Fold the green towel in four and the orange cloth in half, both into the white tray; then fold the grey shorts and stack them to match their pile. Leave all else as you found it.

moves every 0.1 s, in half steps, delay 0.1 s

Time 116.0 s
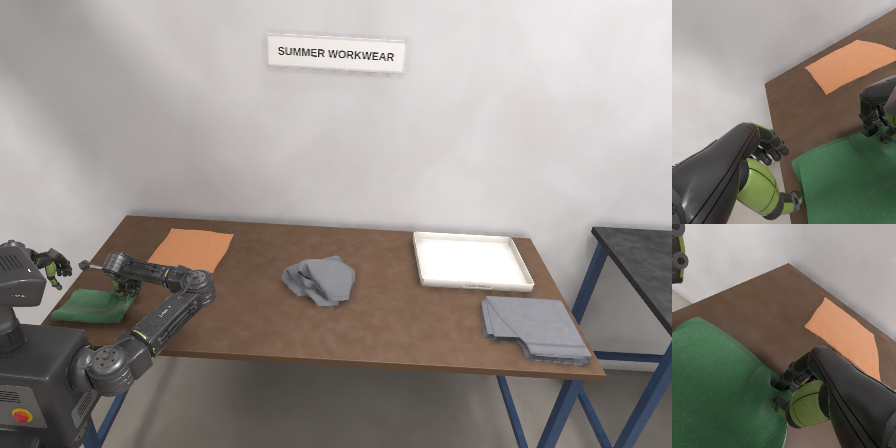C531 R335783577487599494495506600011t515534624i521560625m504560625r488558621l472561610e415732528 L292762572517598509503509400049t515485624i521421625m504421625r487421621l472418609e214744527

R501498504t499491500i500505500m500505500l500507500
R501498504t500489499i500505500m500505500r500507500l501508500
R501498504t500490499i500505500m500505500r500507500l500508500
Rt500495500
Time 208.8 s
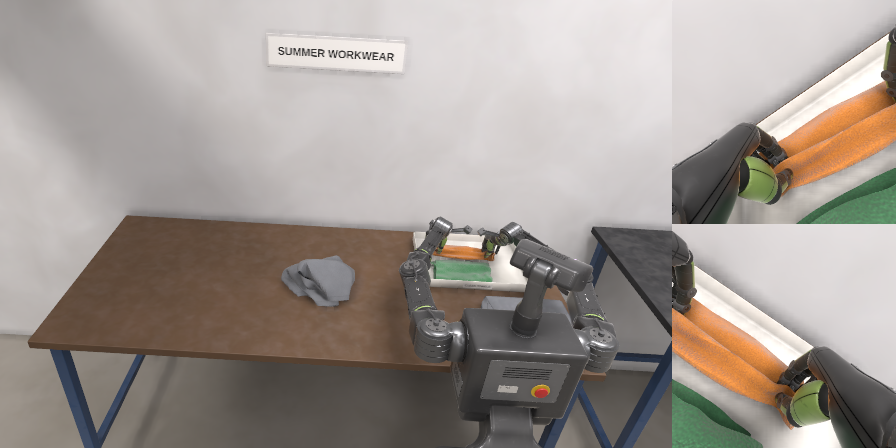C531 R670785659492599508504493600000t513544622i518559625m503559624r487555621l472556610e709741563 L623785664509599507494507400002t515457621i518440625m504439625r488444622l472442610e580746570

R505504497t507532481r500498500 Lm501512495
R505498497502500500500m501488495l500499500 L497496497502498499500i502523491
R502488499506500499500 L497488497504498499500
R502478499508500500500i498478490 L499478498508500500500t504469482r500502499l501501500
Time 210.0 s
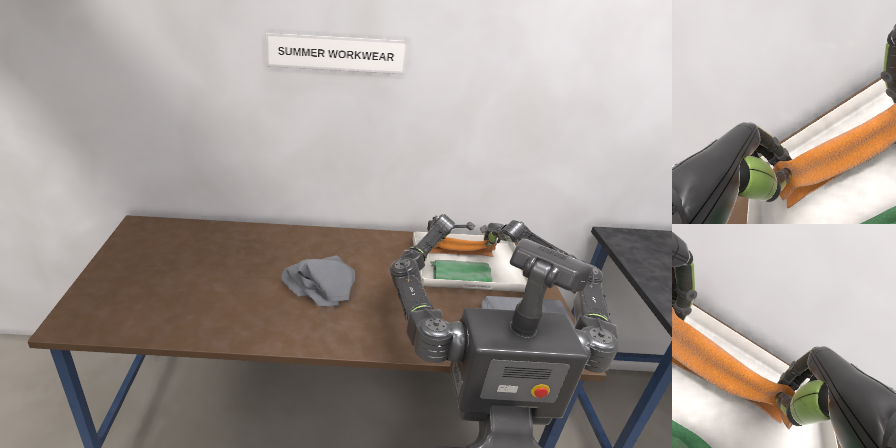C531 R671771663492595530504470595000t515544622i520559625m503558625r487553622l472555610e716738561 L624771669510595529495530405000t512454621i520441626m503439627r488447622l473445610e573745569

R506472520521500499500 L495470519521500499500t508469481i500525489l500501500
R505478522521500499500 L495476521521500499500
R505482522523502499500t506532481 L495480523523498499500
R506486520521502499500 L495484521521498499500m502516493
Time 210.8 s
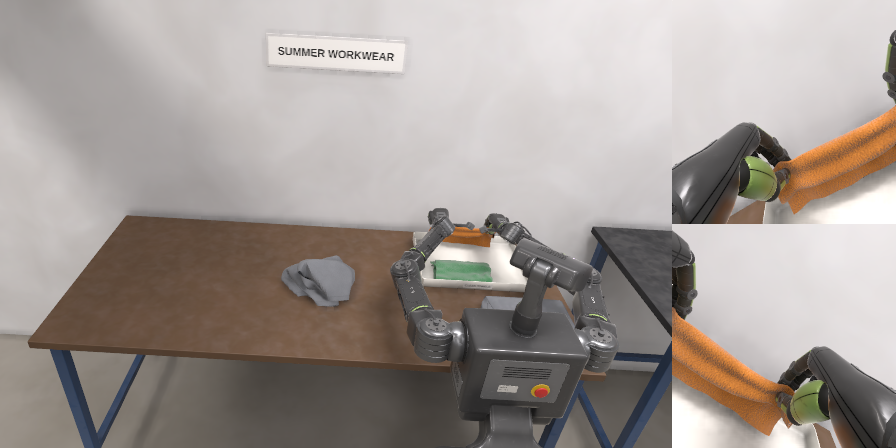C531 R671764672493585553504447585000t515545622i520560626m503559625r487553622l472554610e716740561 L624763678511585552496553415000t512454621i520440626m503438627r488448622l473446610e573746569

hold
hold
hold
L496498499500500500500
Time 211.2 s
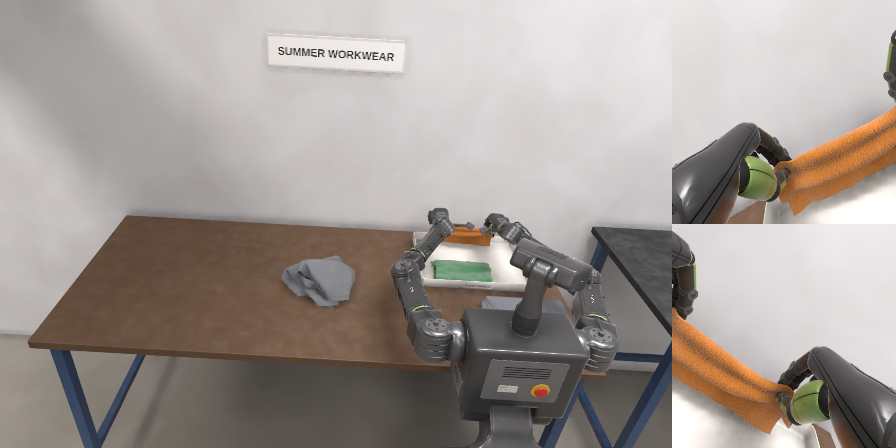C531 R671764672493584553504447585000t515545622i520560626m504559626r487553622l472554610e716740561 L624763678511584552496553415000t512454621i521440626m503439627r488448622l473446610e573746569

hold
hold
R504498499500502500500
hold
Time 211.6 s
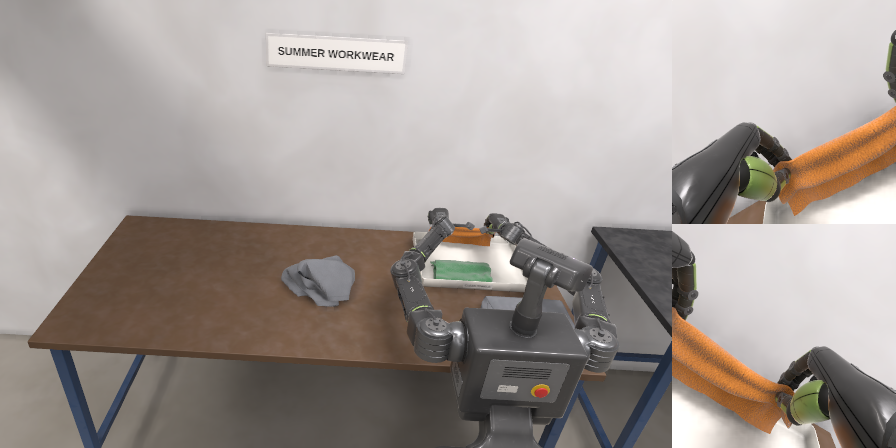C531 R671764672493584553504447585000t515545622i520560626m504559626r487553622l472554610e716740561 L624763678511585552495553415000t512454621i521440626m503439627r488448622l473446610e573746569

hold
hold
hold
hold
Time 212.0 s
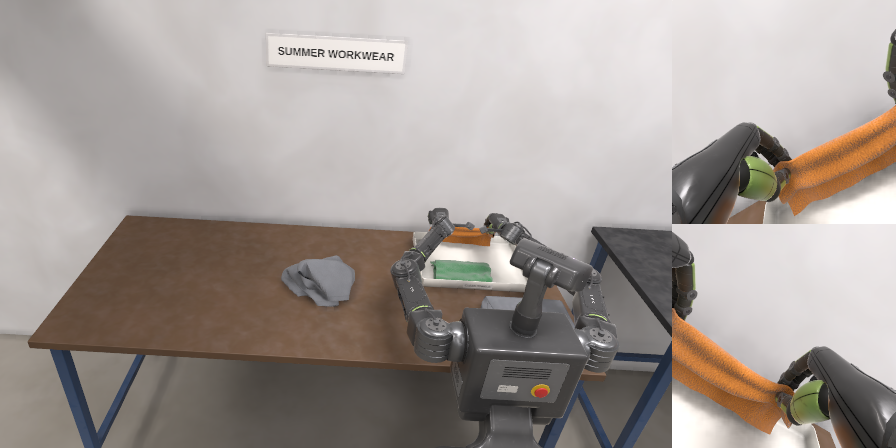C531 R671764672493584553504447585000t515545622i520560626m504559626r487553622l472554610e715740561 L624763678511585552495553415000t512454621i521440626m503439627r488448622l473446610e573746569

hold
hold
hold
hold
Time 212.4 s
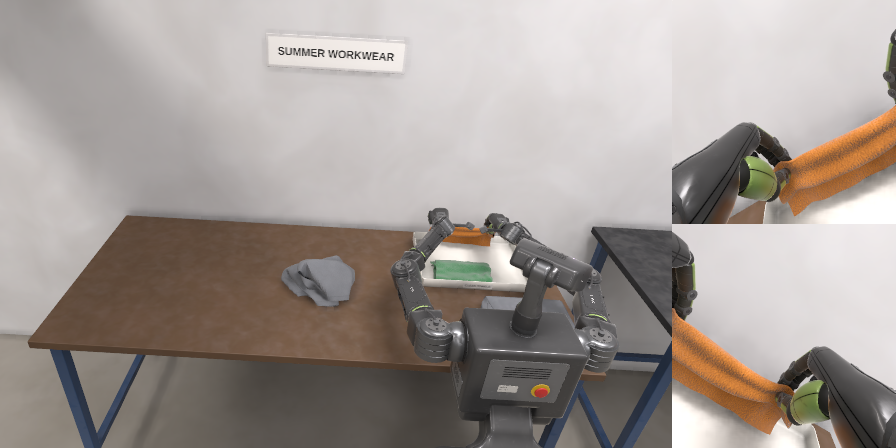C531 R671764672493584553504447585000t515545622i520560626m504559626r487553622l472554610e715740561 L624763678511585552495553415000t512454621i521440626m503439627r488448622l473446610e573746569

hold
hold
hold
hold
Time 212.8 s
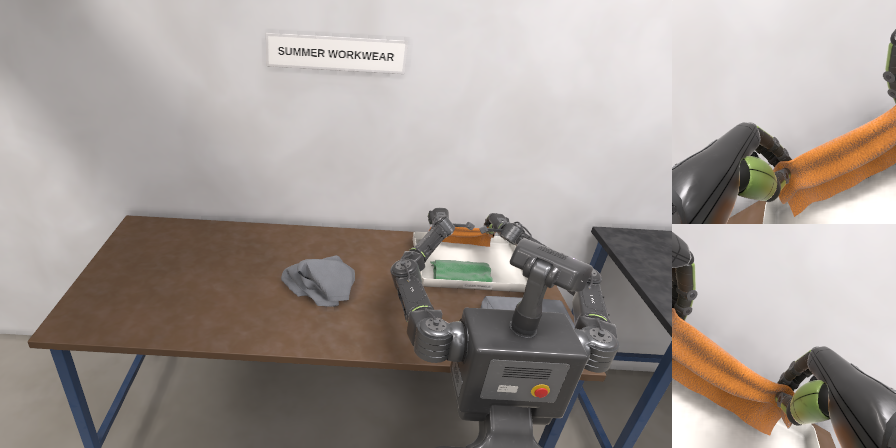C531 R671764672493584553504447585000t515545622i520560626m504559626r487553622l472554610e715740561 L624763678511585552495553415000t512454621i521440626m503439627r488448622l473446610e573746569

hold
hold
hold
hold
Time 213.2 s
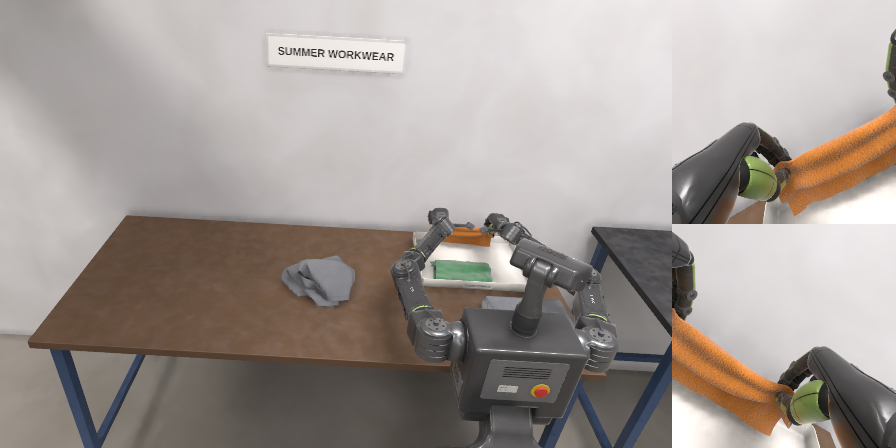C531 R671764672493584553504447585000t515545622i520560626m504559626r487553622l472554610e715740561 L624763678511585552495553415000t512454621i521440626m503439627r488448622l473446610e573746569

R503500503502502499500 L495498503502500500500
R504500509504502499500 L496498509504500499500
R503500513506500499500 L497498514506498499500
R503500513506500499500 L499498514506498499500
R503500513506502499500 L497498512508500500500
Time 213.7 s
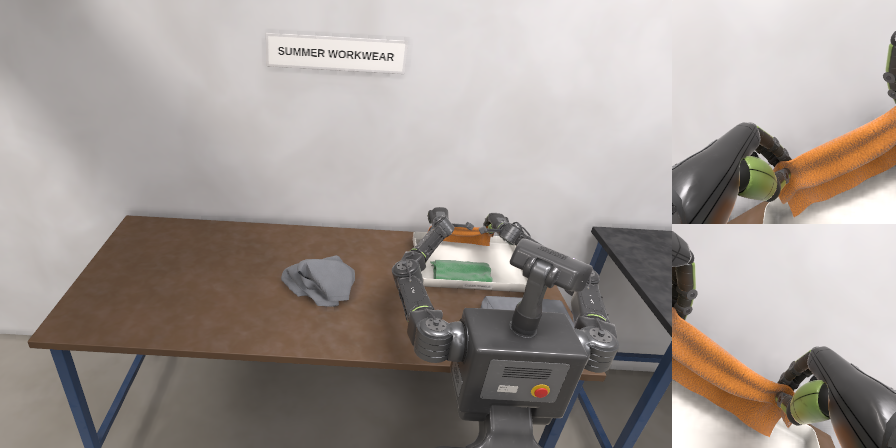C531 R671764675494583556504444583000t515545622i520560626m504559626r487553622l472554610e713741562 L624763680512583555496556417000t512454621i521440626m503439627r488448622l473446610e576746570

R502500511508502500500 L498498510508500500500
R501502506509500498500 L496500507508498500500
R503504503509500498500 L499500504508500500500
R502506499504500501500 L499504498504500499500
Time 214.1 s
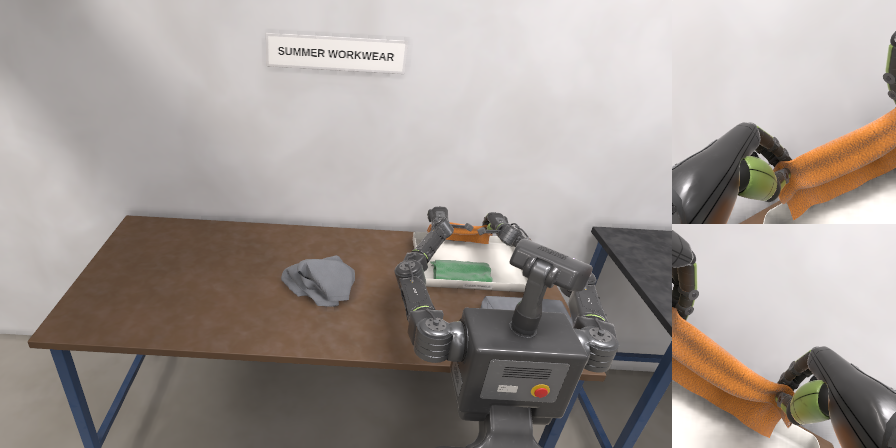C531 R671764677494579560503440580000t515545622i520560626m504559626r487553622l472554610e712743562 L624763683511580559496560420000t512454621i521440626m503438627r488448622l473446610e577748570

R501510494498502501500 L497510495498500500500
R502512492494502501500e498492501 L496514491494500501500
R500512490492500500500e500492500 L497514487492500500500e497496503
R502508484490500500500 L498510483490500500500
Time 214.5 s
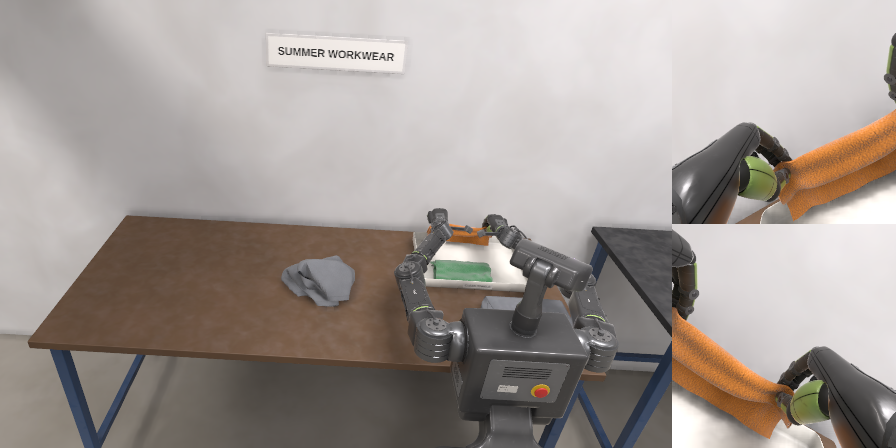C531 R671767677494581559504441581000t515545622i520560626m504559626r487553622l472554610e713743562 L624766682512581558496559419000t512454621i521440626m503438627r488448622l473446610e576749569

R501504480488500499500 L496504481487500501500
R500504475485500501500 L498506475485500503500
R500504471484500500500 L496504472485500501500
R500504471484500500500 L496504472484500500500
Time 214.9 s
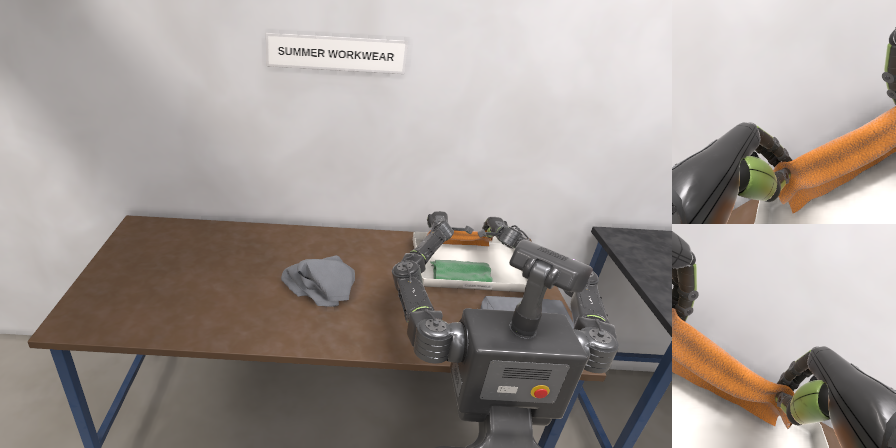C531 R671769672493586551504449586000t515545622i520559626m504559626r487553622l472554610e715741561 L624768677511586550495551414000t512454621i521441626m503439627r488448622l473446610e573747569

R500506473485500501500 L496508472484500500500
R502508476484500500500 L496510474483500502500
R501510478482500500500 L497512477483500502500t508468481
R501510480482500500500 L497512479482500500500
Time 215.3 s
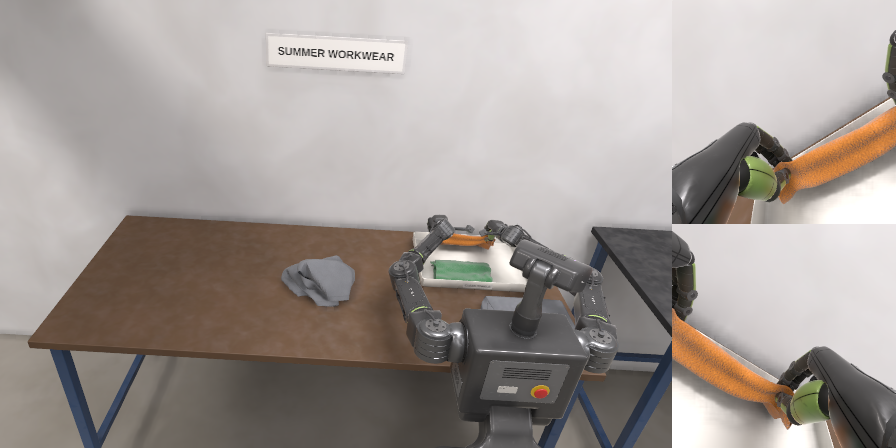C531 R671771667493591540504460591000t515545622i520559626m504559626r487553622l472554610e717740561 L624771672511591540495540409000t512454621i521441626m503439627r488448622l473446610e572747569

R501512480484502500500 L497514479482500500500
R500512482484502500500 L498512481483500502500
R500512484484500500500 L497512485483500502500
R501510486484500500500 L499512487485500501500
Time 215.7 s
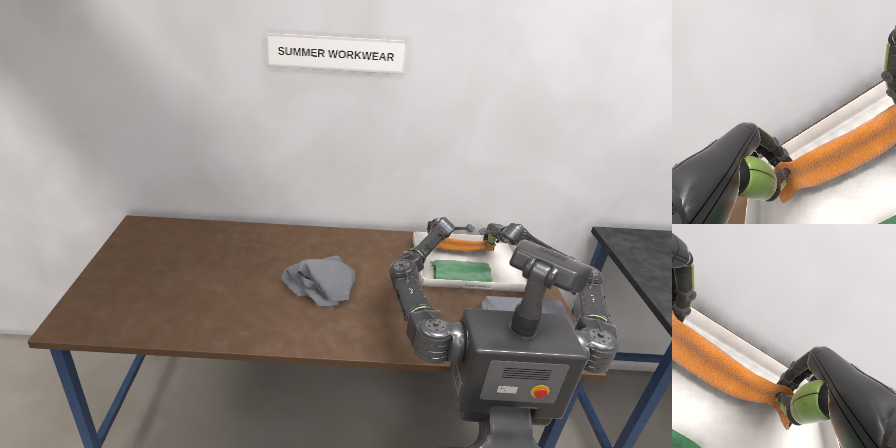C531 R670774663493595529505471596000t515545622i520559625m504558625r487552622l472554610e716739561 L624774668510596528495528404000t512454622i521441626m503439627r488448622l473446610e573746569

R501510488485500501500 L499510487487500501500
R498508489487500501500 L498510489487500501500
R500508490489500502500 L498508491488500499500
R500508492490500500500 L498508491490500500500
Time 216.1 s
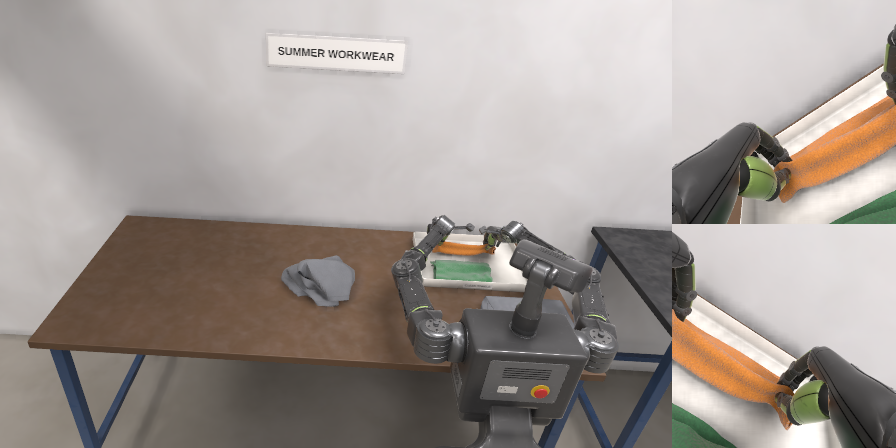C531 R670777660492598519505481598000t515544622i520559625m504558625r487552622l472554610e714739562 L623777666510598518495519402000t512455622i521441626m503439627r488448622l473446610e575745570

R501508494490500500500 L497506493492500500500
R501506496492500500500 L499506496492500500500
R501504496492500500500 L499504496492500500500
R501504496494500501500 L499504496494500501500
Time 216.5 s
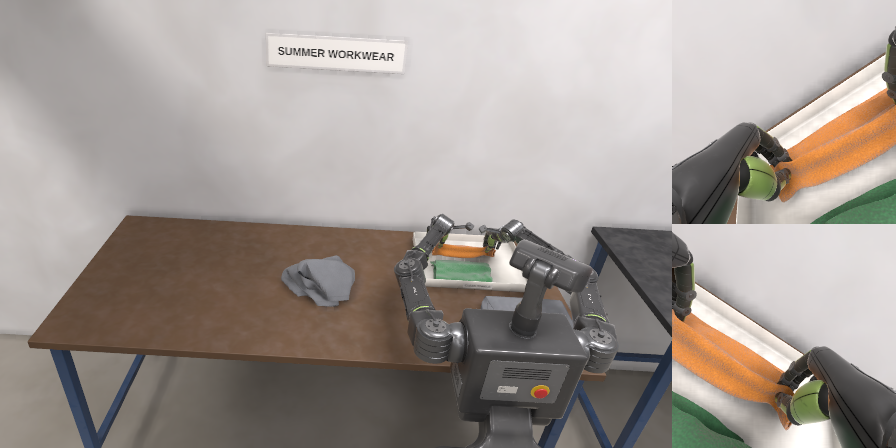C531 R670779659492599513505488599000t515544622i520559625m504558625r487552622l472554610e712739562 L623779665510599512495512401000t512455622i521441626m503439627r488448622l473446610e578745570

R501502496494500501500 L499502496496500501500
L499500498
hold
hold
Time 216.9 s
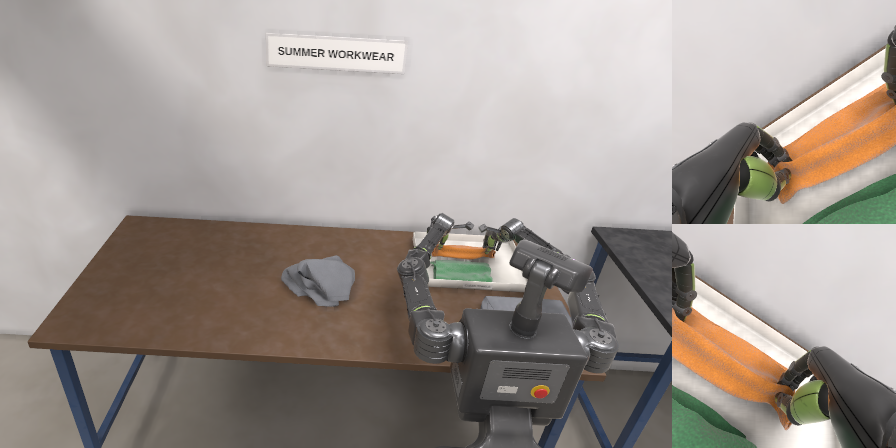C531 R670780659491599509505491600000t515544622i520559625m504558625r487552622l472554610e711740563 L623780664509599509495509401000t512455622i521441626m503439627r488448622l473446610e579745570

hold
R500502498 L499502498498500500500
R500506500e491496504 L498506500
R500510500498500500500 L498510500498500501500
R500510500 L498510500
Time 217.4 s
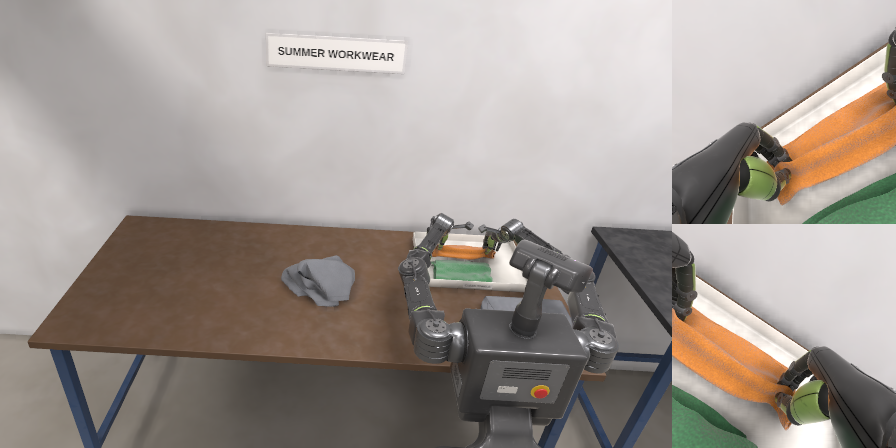C531 R670781659491599509505492600000t515544622i520559625m504558625r487552622l472554610e710739563 L623782665509599508495508400000t512455622i521441626m503439627r488448622l473446610e580745570

R502514500496500499500 L500512502498500500500
R501512502 L500512502498500500500
R501510502 L498512500498500500500
R500508500498502500500 L498510500498500500500
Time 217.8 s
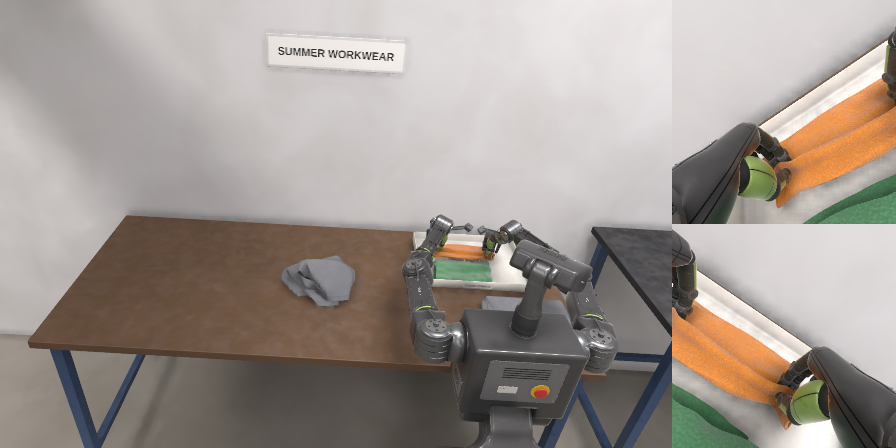C531 R670784660492599507505494600000t515544622i520559625m504558625r487552622l472554610e708740563 L624784665509599506495507400000t512455622i521441626m503439627r488448622l473446610e583745570

R500506498
hold
hold
hold
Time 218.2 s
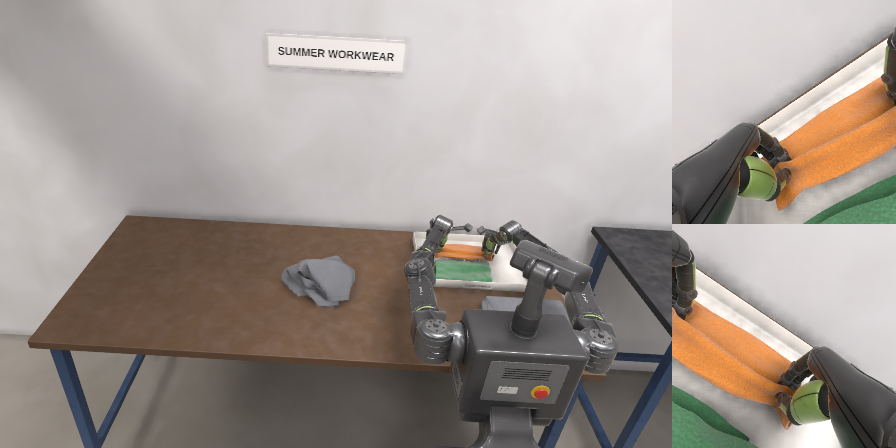C531 R670784660492599506505494600000t515544622i520559625m504558625r487552622l472554610e707740564 L624785665509599506495506400000t512455622i520441626m503439627r488449622l473446610e584745570

hold
Rt504527486i500480492m500490496l500501500 Lt507474486i499521491m502513494r500499500l500499500
Rt502510496i501490497m500495498r500504500l500504500 Lt504491496i500511496m501508496r500495500l500496500
Rt500494501i501498499m500500499r500506500l500506500 Lt503507502i501502499m501503498r500493500l500495500
R500504498t499491502i500500499m500501500r500506500l500506500 Lt503510503i501500500m501502499r500493500l500495499
Rt499491502i499500500 Lt502510503m501503499l500496500
Rt499490501i499502500m500502500r500504500l500504500 Lt501510502i499498500m501500499r500496500l500495500
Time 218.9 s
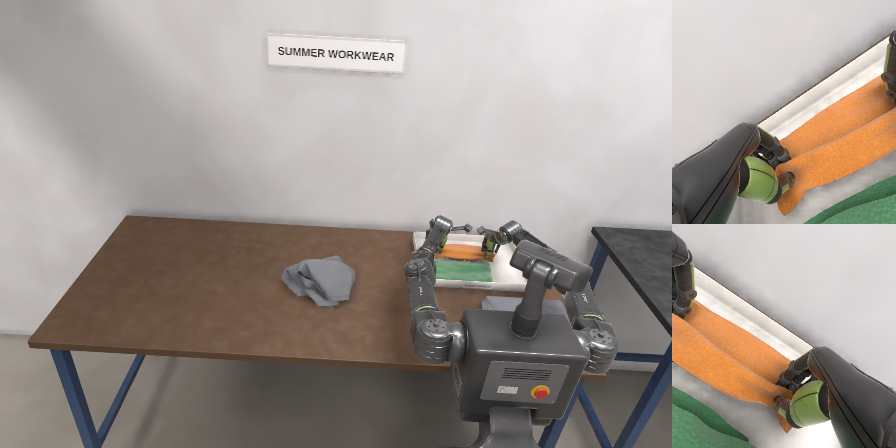C531 R671785660492599506505495600007t515537624i521559625m504559625r487558622l472561610e707741564 L623785666509599505495506400008t515463624i521441626m504441626r488441621l473441609e584745570

Rt499492501i500503500m500503500r501504500 Lt500508501
Rt500494501i500503500r501504500 Lt500507500m500498499
Rr500503500
Rt500496500i500504500m500504500r500504500l500502500 Lt500505500i500497500m500496500r500497500l500497500
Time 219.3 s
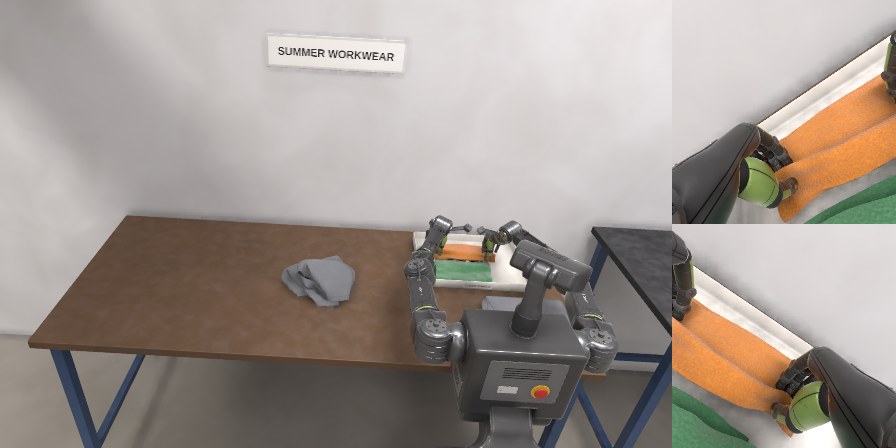C531 R671785660492600506506495600017t515529625i521561625m504561625r488562622l472563610e707741564 L623785665509599505495506400016t515470624i521439626m504440624r488439621l473437609e584745570

Ri500504501r500504500
Rt500495500i500506501m500506501r500506500l500504500 Lt500506500i500495500m500494501r500496500l500496500
Rr500502500 Li501495500m500494501
Rt500495500i500506500m499505501r500502500l500504500 Lt500507500i501493500m500493501r500495500l500496500
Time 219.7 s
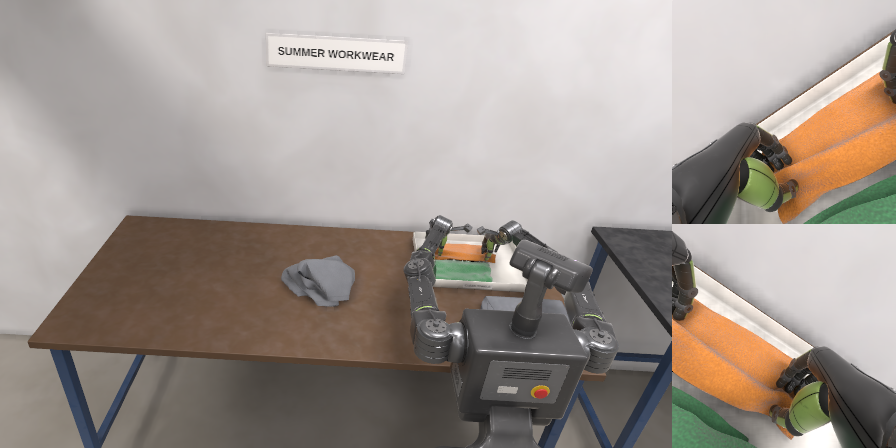C531 R671785660492600506506495600026t515526625i521566626m504567625r488567621l472567610e707741564 L623785665509599505495506400023t515473624i521435625m504435625r488435621l473433609e584745570

Rm499504500 Lt500506500m500494500
Rt500495499i500506499m499506500r500503500l500504500 Lt500508500i500497500m500493500r500495500l500496500
Ri500505500m500505500
Rt500495499i500506500m500506500r500505500l500504500 Lt500508501i499498500m500494501r500496500l500496500
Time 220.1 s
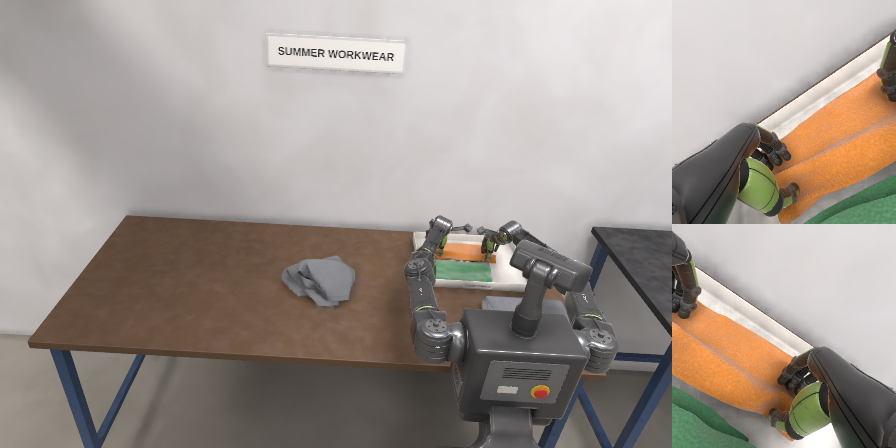C531 R671785660492600506505495600035t515521624i521572625m503572625r488569621l472571610e707741564 L623785665509599505495506400034t515478624i521430625m504428625r488430621l473429609e584745570

Lt500507501
Rt500495500i501506500m501506500r500505500l500505500 Lt500508500i500496500m499494501r500496500l500496500
Rr500504500 Ll500497500
Rt501502501i501500500m500501500r500497500l501498500
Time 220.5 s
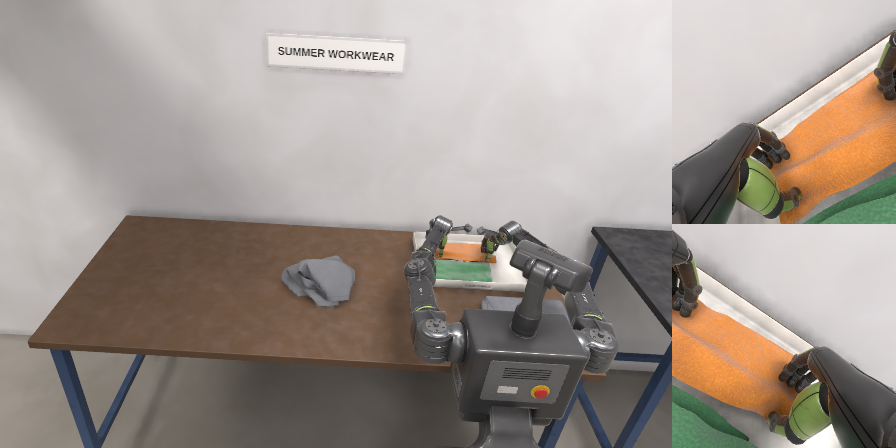C531 R671785660492600506505495600045t515517623i521577625m504577625r488575621l472576610e707741564 L623785665509599505495506400044t515483624i521427625m504423625r488426621l473424609e584745570

Rt501513499i499492499m500496500 Li500501500m500497500r500500501l500500499
Rt502526495i499485498m500492499 Lt500490500i500505500m500502500r500504500l500504500
Rt503531490i499483496m500490498 Lt501479497i500510498m501506499r500504500
Rt502520493i500488497r500497500l500497500 Lt502472494i499513497m501508498
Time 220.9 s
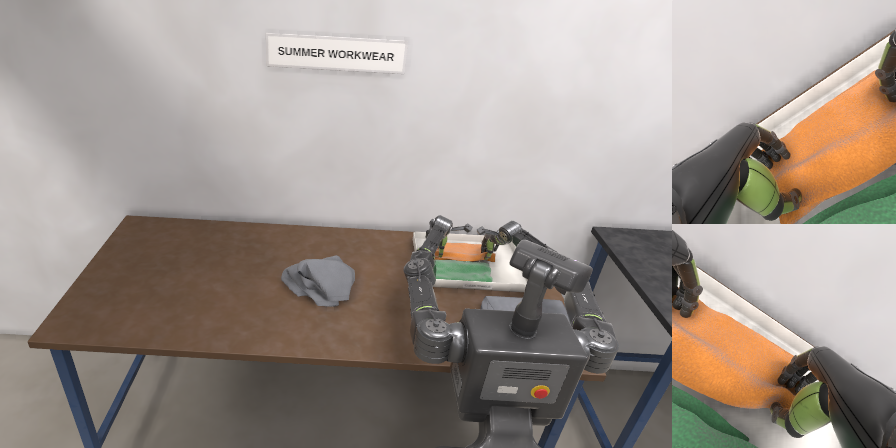C531 R671785660492600506505495600012t517540620i521564623m504570624r488571621l473573610e707741564 L623785665509599505495506400034t515476623i521431625m504424625r488429621l472427609e584745570

Rt500504499i500497500m500497500r500499500l500499500 Lt501484496i499507498m500505499r499500500l500501500
Rt499489504i500505502m500504502r500503500l500503500 Lt500505501i500495501m500499500r500496500l500497500
Rt498477505i500511502m500508502r500507500l500507500 Lt498519504i501487502m500496501r500494500l500494500
Rt499476504i500512501m500508501r500507500l500507500 Lt498521504i501487502m500495501r500494500l500494500
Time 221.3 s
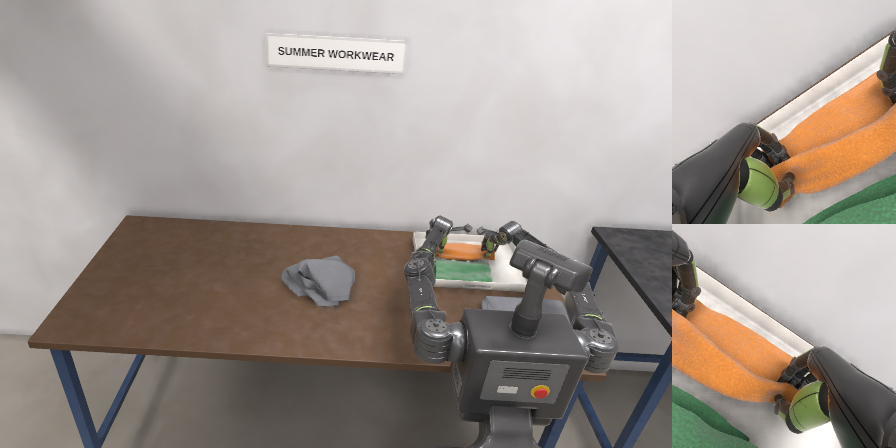C531 R671785660492600506505495600022t516532622i521568625m504571625r488572621l473575610e707741564 L623786665509599505495506400026t516470622i521432624m504426624r487426621l472425609e584745570

Rt499484502i500511501m500507501r500506500 Lt499516502i500492501m500496501r500496500
Rm500505501r500503500 Lt500511501
Rt500496501i500504501r500501500 Lt500508501
Ri500502500
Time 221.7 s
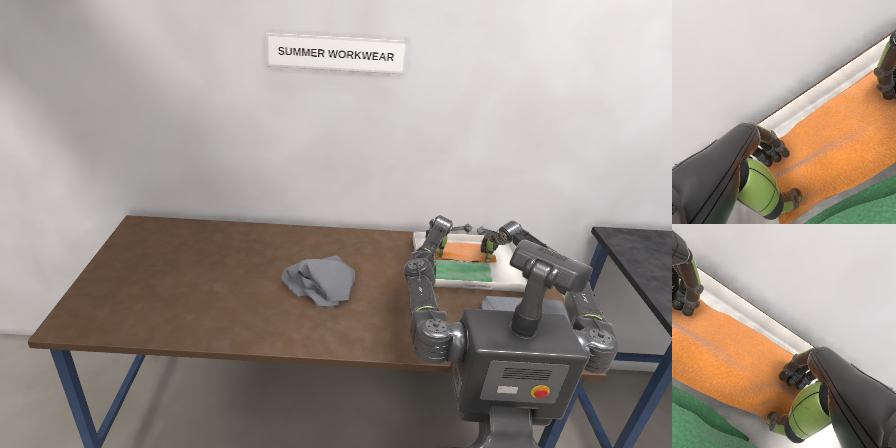C531 R671785660492600506505495600046t515517624i521579626m504577625r488578621l473579610e707741564 L623785665509599505495506400047t515485624i521424625m504423625r487423621l472421609e584745570

Rr500499500
Lt500503500
Ri500499500 Lt500502500r500502500l500501500
Rt500503500m500500499r500496500l500496500 Lt500494499i500503499m500501500r500506500l500505500
Rt500507499i500497500m500499500 L499500496t501490499i500505499m500502500
R499488496t500506499m500499500l500498500 L499488494t500492499i500503500r500503500l500503500
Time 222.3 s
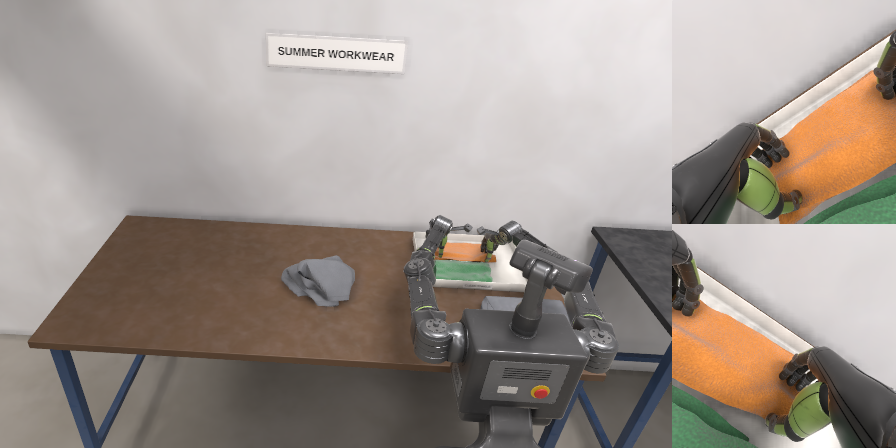C531 R671785660492600506505495600044t515519625i521578626m504577625r488574621l473576610e707741564 L623785665509599505495505400041t515481624i521426625m504424625r487427621l472425609e584745570

R499470494502500500500t500500499i500499500m500500501r500502500l500502500 L497470493t500499500i500498500m500499500r500497500l500497500
R500452490t500495500i500501500m500502500r500505500l500505500 L498452489502500500500t499506500i500494500m500497500r500493500l500494500
R500444484t500494501 L500444484i500495500l500494500
R501438480 L497440479
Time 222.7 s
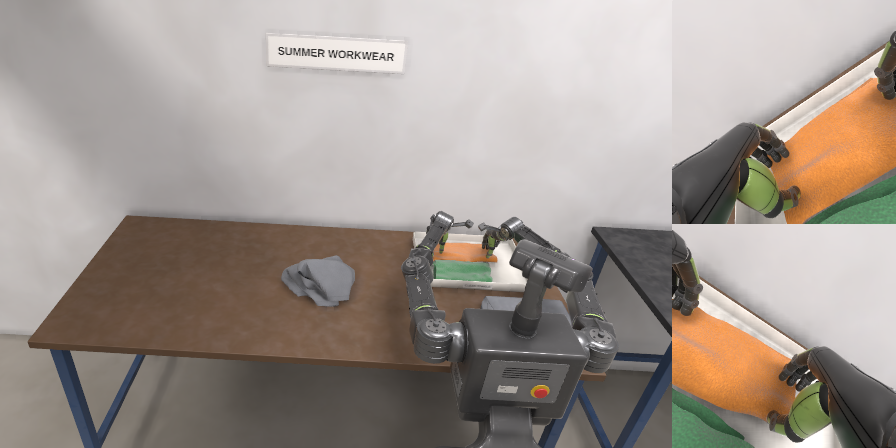C531 R671777658492599507505494600046t515517624i521577625m504578625r488578621l473580610e710737563 L623777664509599506495506400045t515482624i521423625m504422625r487422621l472421609e581742570

R502438476498498500500t500498500i500501500 L494438474498500501500e484468500
R503436470494498499500 L493438468495500503500e480464497
R505438462494500499500 L493440461494500501500
R506442458494500499500 L491444459494500501500
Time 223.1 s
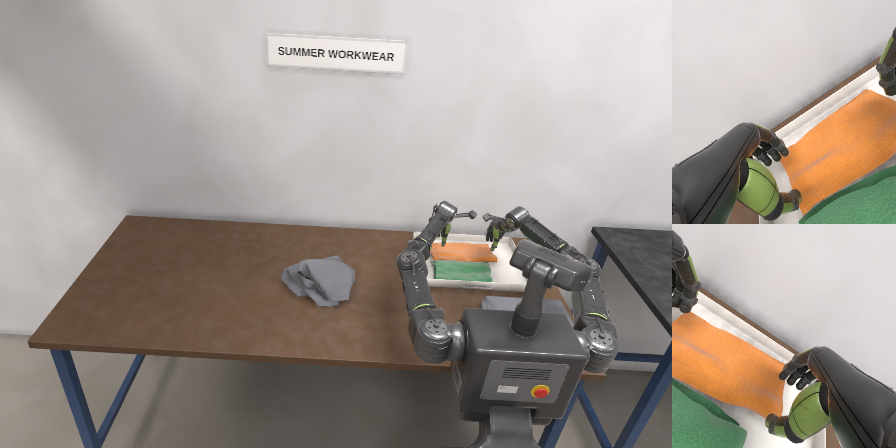C531 R672764652492600504505496600048t515515624i521578625m504579625r488578621l473580610e714730561 L622764658508600503495504400047t514484624i521422625m504422625r487421621l472419609e575736570

R506450458 L489448458496500501500
R507458461496500499500 L491456461496500501500
R506466466496500499500 L492466465496500501500
R503478478e510484492 L495480476
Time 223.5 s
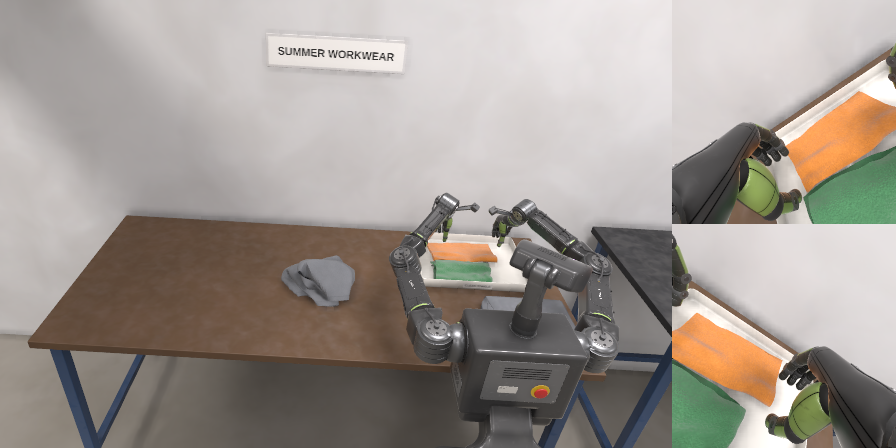C531 R673755644493600501505499600048t515515624i521578625m504579625r488578621l473580610e719726559 L620755650507600500496501400047t514484624i521422625m504422625r487421621l472419609e570732569

R500490490
hold
hold
hold
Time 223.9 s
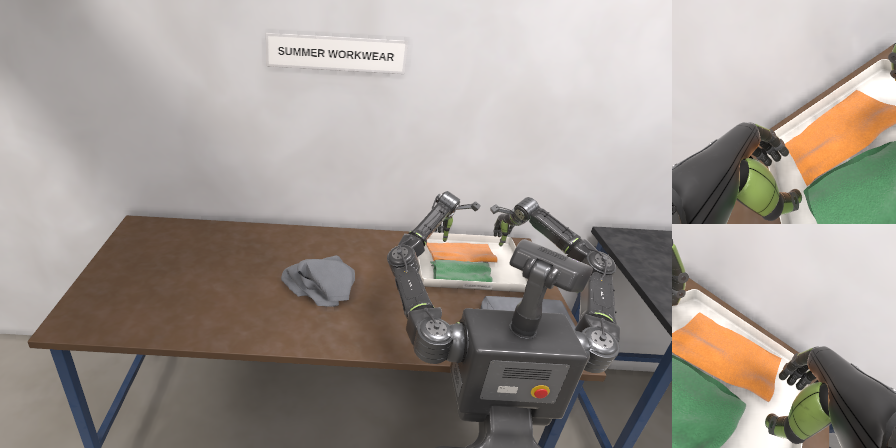C531 R673754644493600501505500600048t515515624i521578625m504579625r488578621l473580610e719725558 L620755649507600500496500400047t514484624i521422625m504422625r487421621l472419609e569732569

hold
R503492478498500501500 L495494478
R508488457 L489490458498500501500
R512484441498500500500 L485486441496500501500
R513482435496500499500 L484484435
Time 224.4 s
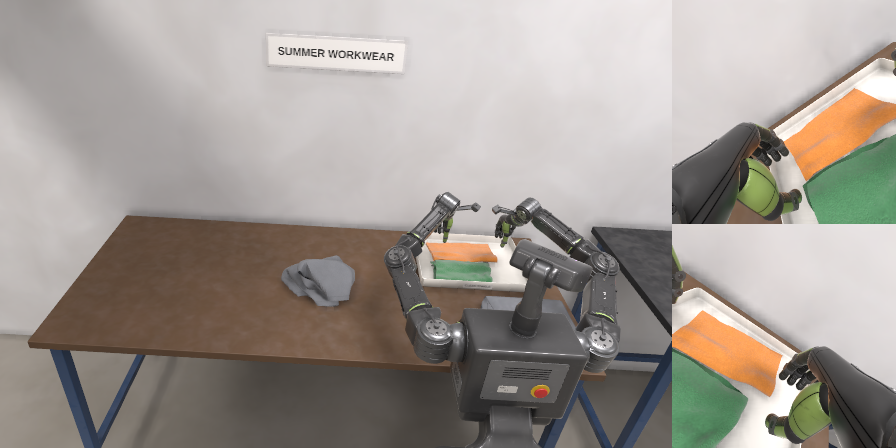C531 R674753638493600500505501600048t515515624i521578625m504579625r488578621l473580610e726724555 L619753644507600499496499400047t514484624i521422625m504422625r487421621l472419609e563733568

R512484439 L485486441496502501500
R509488451496500501500 L487490452
R506492473 L492494472
R502496490 L496498491498500500500
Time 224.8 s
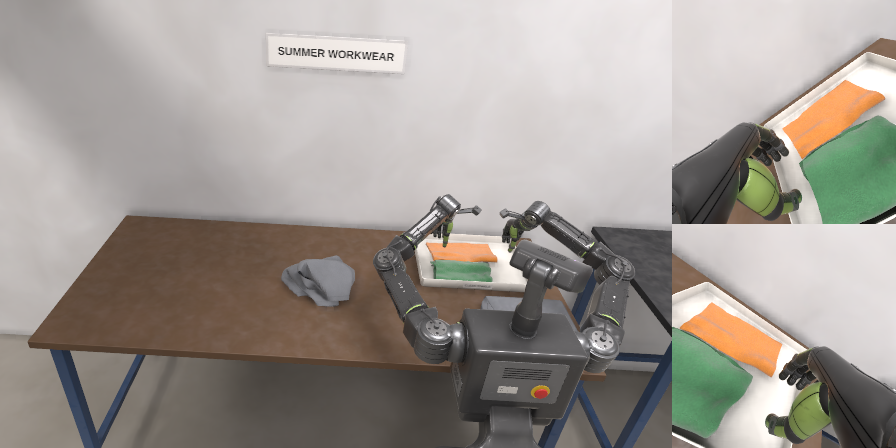C531 R677750626493600497505503600048t515515624i521578625m504579625r488578621l473580610e732724551 L616751632507600497495498400047t514484624i521422625m504422625r487421621l472419609e556734566

hold
hold
L500496498
hold
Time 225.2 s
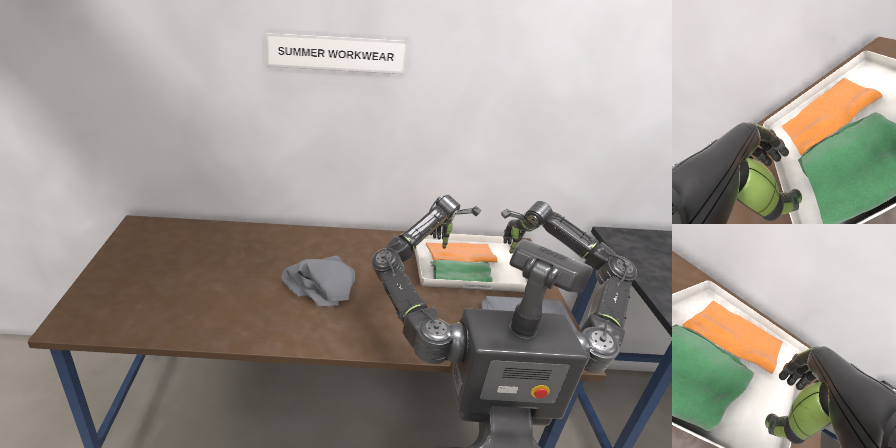C531 R677750626493600497505504600048t515515624i521578625m504579625r488578621l473580610e732724551 L616751632507600496495497400047t514484624i521422625m504422625r487421621l472419609e557734566

R501494488498500500500t500499500i500501500m500501500r500501500l500502500 L497494487t501502500i500499500m500499500r500499500l500499500
R504488472496500499500 L492488472498500501500e487490495
R508482455493500496500t500498500i500502500m500502500r500503500l500502499 L488482454493500503500t500503500i500498500m500498500r500498500l500498500e481484492
R510478441489498495500r500502500e516480483 L483476441493500504500
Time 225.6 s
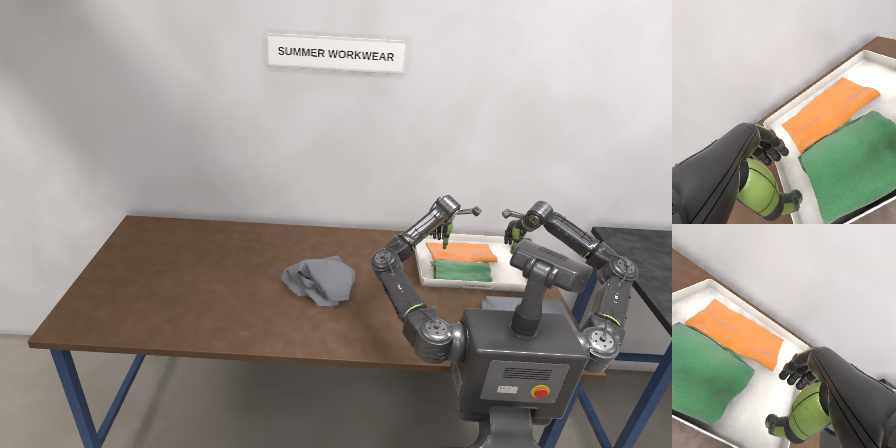C531 R678749622493600495505506600050t515515624i521579625m504579625r488579621l473582610e734723550 L615749628506600495495495400049t515485624i521421625m504421625r487421621l472419609e554732565

R512476433486498497500t500497500i500503500m500502500r500503500l500503500e519478480 L480474434492500506500t500503500i500497500m500497500r500497500l500497500
R512472431486500497500 L479474430490500506500m500498500
R512474429486500497500t500497500i500503500m500503500r500503500l500503500 L479474430488502506500t500503500i500497500m500497500r500497500l500497500e476480486
R512476431484500496500m500502500l500501500 L479472431490502506500e473466482
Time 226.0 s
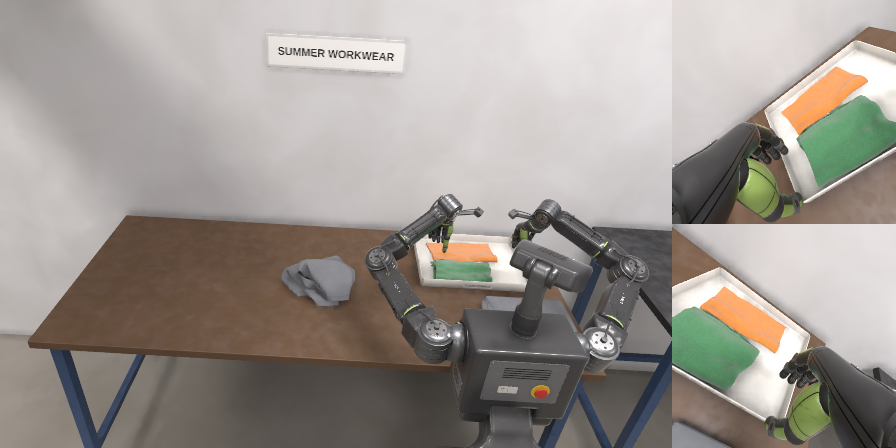C531 R680744608496599486505515599055t515512624i521582625m504582625r488582621l472585609e738719545 L611744614502599489495489401055t515488624i521418625m504418625r487418621l472415609e548728562

R512478439486498497500t500498500i500502500m500502500r500502500l500502500 L483476439493500504500i500498500m500498500r500498500l500498500e472458477
R510480449489498495500l500501500 L486480447493500504500e476460478
R506486464m500501500 L490486465493500503500e485472484
R502494484496500499500 L495494485e494486492
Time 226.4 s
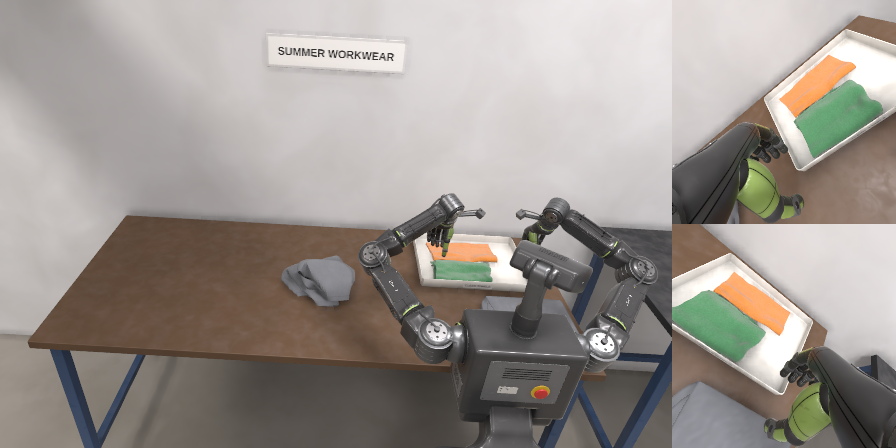C531 R683740595499597477504523597059t515510624i521584625m504584625r488584621l472587609e741716542 L607740602499599484495484401059t515490624i521416625m504416625r487416621l472413609e543721558

L499498496
hold
hold
hold
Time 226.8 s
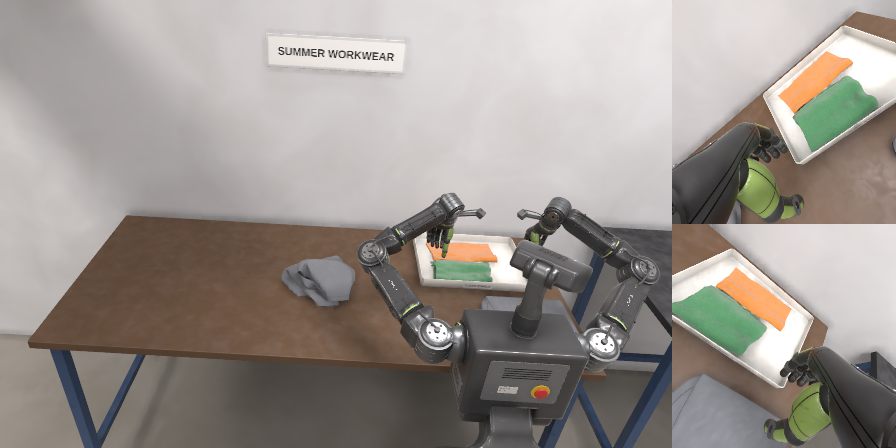C531 R683740595499597476504524597059t515510624i521584625m504584625r488585621l472587609e741716542 L607739601499598483495483402059t515490624i521416625m504416625r487415621l472413609e543720557

B499500500
B491500500
B476500501
B460500501
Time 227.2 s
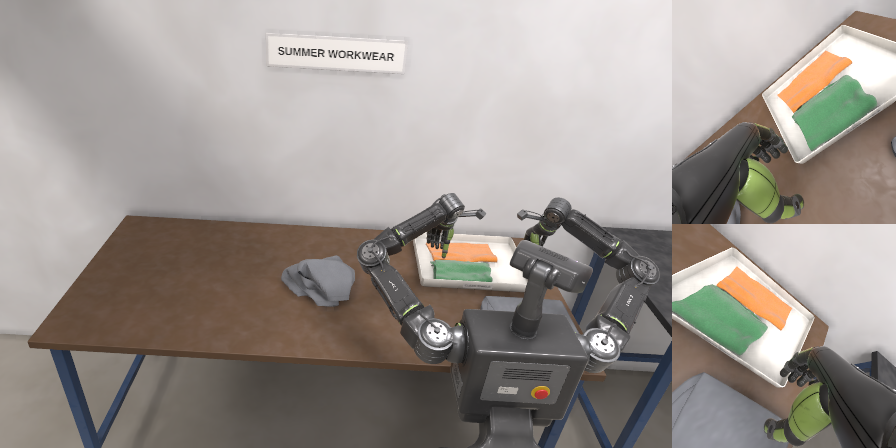C531 R683741592499597475504525597059t515510624i521584625m504584625r488585621l472587609e741716538 L607740598499598482496482402059t515490624i521416625m504416625r487415621l472413609e543720553

B451500501
B450500501
B456500501
B469500501
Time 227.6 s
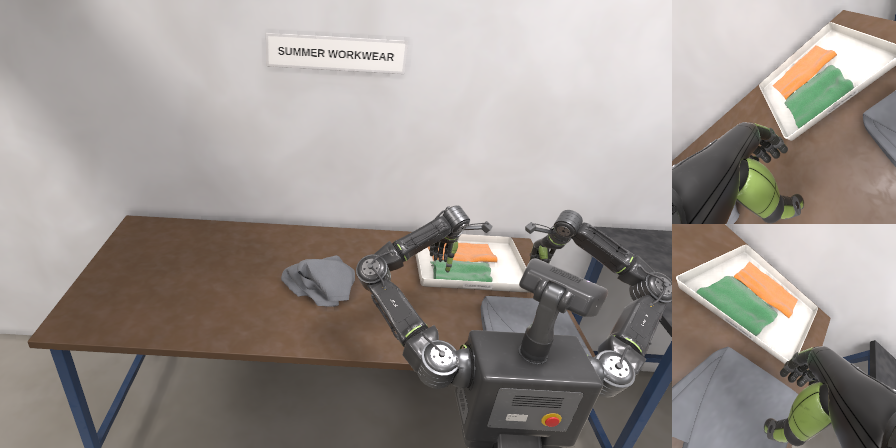C531 R682739568499597477504523597059t515510624i521584625m504584625r488585621l472587609e740716518 L606738574499599483496483401059t515490624i521416625m504416625r487415621l472413609e542720532

B486500500
L500504510
hold
hold
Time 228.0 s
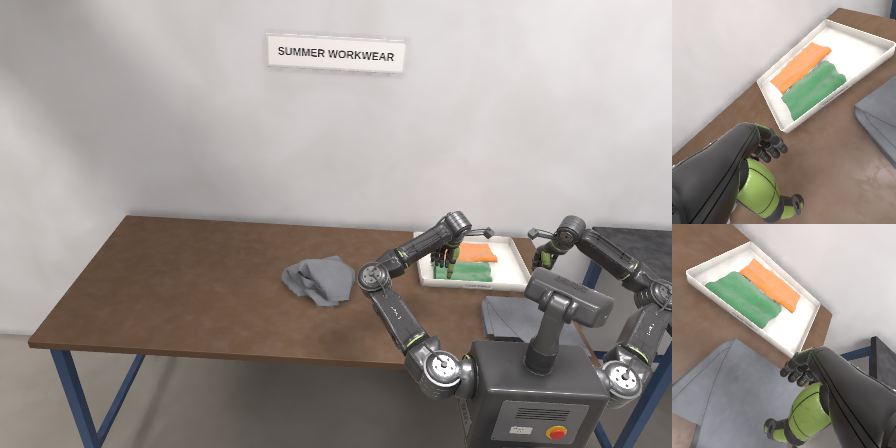C531 R682740567499597476504525597059t515510624i521584625m504584625r488585621l472587609e739716514 L606740573499598482496482402059t515490624i521416625m504416625r487415621l472413609e542720529

hold
hold
hold
R500498500
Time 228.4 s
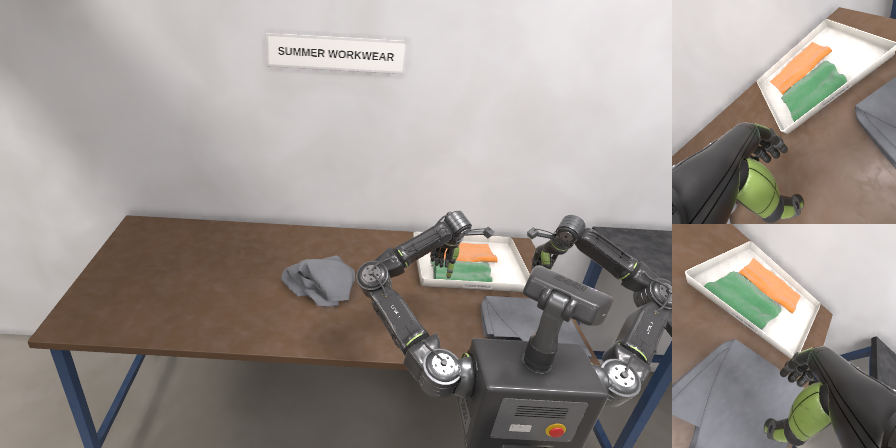C531 R682740566499597476504524597059t515510624i521584625m504584625r488585621l472587609e740716514 L606739572499599483496483402059t515490624i521416625m504416625r487415621l472413609e541720529

hold
hold
hold
B500505500
